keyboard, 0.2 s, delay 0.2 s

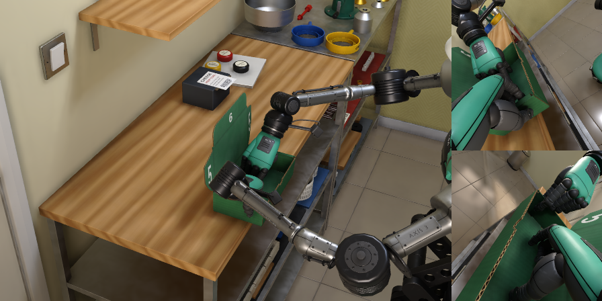R 103 1008 1231, -18 98 8, -41 0 -91, 59, tips 13 -4 124, 13 96 126, 6 43 73, -10 40 65, -22 39 58. L 78 986 1094, 1 100 9, -42 8 -90, 0, tips 15 -47 123, 15 -65 124, 6 -45 64, -10 -43 57, -22 -41 52. Base. Camera 1863, 1 59 81, 100 -2 0

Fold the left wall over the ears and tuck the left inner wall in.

R> x1 L> d1 r1 s1 i7 l4
